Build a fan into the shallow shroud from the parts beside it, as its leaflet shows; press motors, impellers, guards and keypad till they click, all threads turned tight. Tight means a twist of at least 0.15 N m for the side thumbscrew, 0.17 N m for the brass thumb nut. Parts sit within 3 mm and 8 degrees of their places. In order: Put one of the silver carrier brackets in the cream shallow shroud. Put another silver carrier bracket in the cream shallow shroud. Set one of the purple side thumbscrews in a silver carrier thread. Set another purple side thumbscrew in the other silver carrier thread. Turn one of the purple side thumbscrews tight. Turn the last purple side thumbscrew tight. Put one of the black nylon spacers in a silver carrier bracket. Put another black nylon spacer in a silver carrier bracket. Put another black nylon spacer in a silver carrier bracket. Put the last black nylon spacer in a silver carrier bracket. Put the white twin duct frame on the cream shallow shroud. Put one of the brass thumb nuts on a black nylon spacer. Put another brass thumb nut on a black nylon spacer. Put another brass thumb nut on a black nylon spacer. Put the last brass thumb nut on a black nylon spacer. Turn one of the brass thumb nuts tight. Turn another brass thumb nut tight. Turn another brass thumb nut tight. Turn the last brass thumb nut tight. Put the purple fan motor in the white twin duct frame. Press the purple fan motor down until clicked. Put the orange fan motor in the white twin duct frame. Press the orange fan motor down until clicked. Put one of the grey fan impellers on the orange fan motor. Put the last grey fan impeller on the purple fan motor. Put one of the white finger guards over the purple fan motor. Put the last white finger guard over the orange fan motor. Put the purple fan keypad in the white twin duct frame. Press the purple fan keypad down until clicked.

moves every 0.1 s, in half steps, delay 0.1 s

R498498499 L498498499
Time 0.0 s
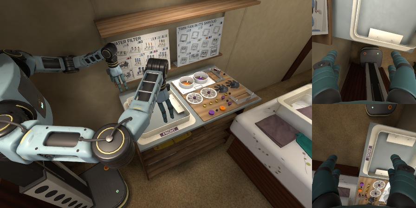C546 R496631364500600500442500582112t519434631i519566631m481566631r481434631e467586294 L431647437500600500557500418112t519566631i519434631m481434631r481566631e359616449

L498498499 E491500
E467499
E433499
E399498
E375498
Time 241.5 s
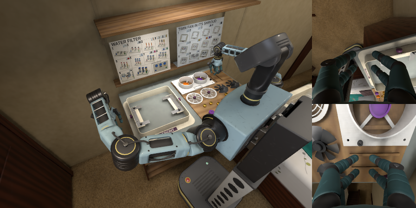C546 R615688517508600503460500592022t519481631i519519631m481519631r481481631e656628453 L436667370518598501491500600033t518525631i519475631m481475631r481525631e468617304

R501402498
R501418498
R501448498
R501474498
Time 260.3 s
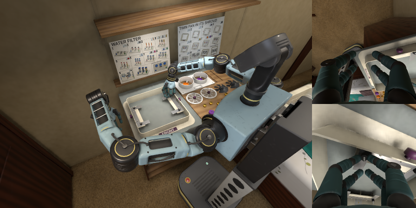C546 R511699460482597484568500427011t519487631i519514631m481510629r481491630e592627447 L436667369518598501491500600033t518525631i519475631m481475631r481525631e468617304

R504498500500498500500t500497500i500504500m500504500r500496500
R504500497500500500500t500495499i500505499m500506500r500494500
R503496499r500494500
R503478499t500497500i500502500m500504501r500495501
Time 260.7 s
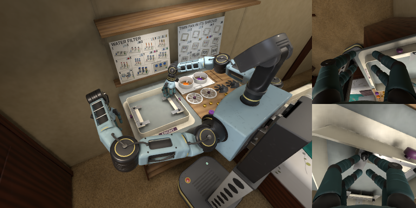C546 R511699460482597484568500426018t519484631i519518631m481513630r481488630e592627447 L436667369518598501491500600033t518525631i519475631m481475631r481525631e468617304

R506454501t500494500i500505500m500508501r500491501
R520438510499512497500t500489500i500511500m500514501r500486501
R537436525497530492500t500490500i500510500e524456510
R559444543494556486500
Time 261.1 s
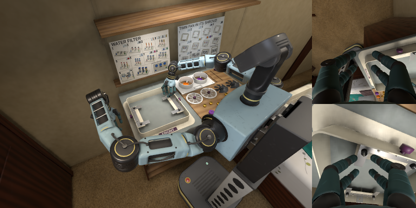C546 R511693460482597484566500425031t519476631i519523631m481521631r481478631e594623447 L436667369518598501491500600033t518525631i519475631m481475631r481525631e468617304

R577456556494578481500m500504500r500496500
R588470564493592479500
R593478569493600479500
R595484570495602479500
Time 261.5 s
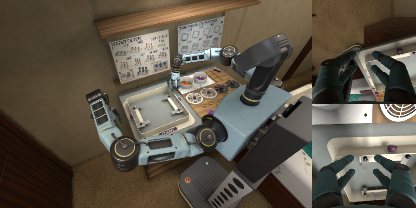C546 R522685469486598488532493405043t519470631i519530631m481529631r481471631e602616451 L436667369518598501491500600033t518525631i519475631m481475631r481525631e468617304

R596488573496602480500
R597494573498602481500
R601496575500602482500
R605498580502602483500e548498511
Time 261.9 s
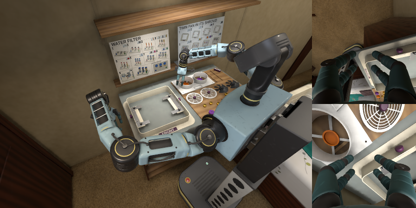C546 R538683482491599492472490405044t519470631i519530631m481530631r481470631e611611453 L436667369518598502491500600033t518525631i519475631m481475631r481525631e468617304

R609502582503600486500e551512514
R608504583504592487500e546516512
R604506579505580489500e540514509
R589506567504558491500e530516506
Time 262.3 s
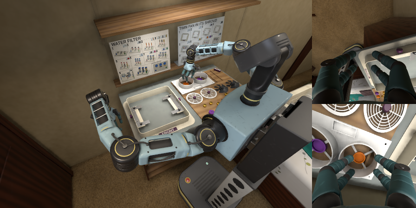C546 R555683496496600497423495436044t519470631i519530631m481530631r481470631e620612455 L436667369518598502491500600033t518525631i519475631m481475631r481525631e468617304

R572506552504538496500e525518508
R545504531502520496500e513520504
hold
R507500504
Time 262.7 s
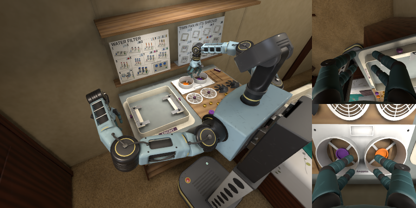C546 R568684506500600500408500460044t519470631i519530631m481530631r481470631e626614456 L436667369518598501491500600033t518525631i519475631m481475631r481525631e468617304

hold
hold
hold
R501516498
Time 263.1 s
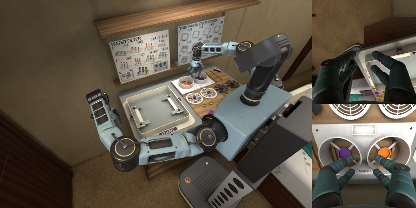C546 R569684507500600500408500461044t519470631i519530631m481530631r481470631e626615457 L436667369518598501491500600033t518525631i519475631m481475631r481525631e468617304

R500534500
R500552500
R500558500501498503500t500506500i500494500m500495500r500506500
R501552498t500512500i500488500m500489500r500512500
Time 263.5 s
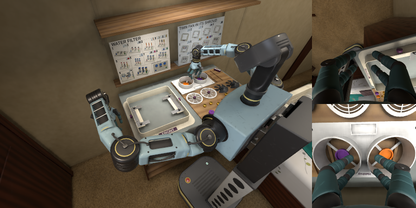C546 R569690507500600500408500461043t519470631i519530631m481529631r481470631e625617457 L436667369518598501491500600033t518525631i519475631m481475631r481525631e468617304

R503542499t500511500i500488500m500489500r500512500
Rt500503499i500494499m500495499r500505499
Rt500509497i500485495m500485495r500515495
R503504499t500517492i500473487m500474488r500526487
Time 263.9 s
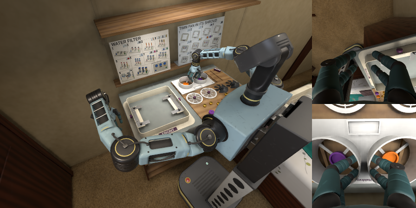C546 R568697507499600500408499460025t519480631i519521631m481521631r481480631e624621457 L436667369518598501491500600033t518525631i519475631m481475631r481525631e468617304

R503502499t500521490i500468483m500469484r500531483
Rt500520491i500469484r500530484
Rm500470485
R501488498
R501468498
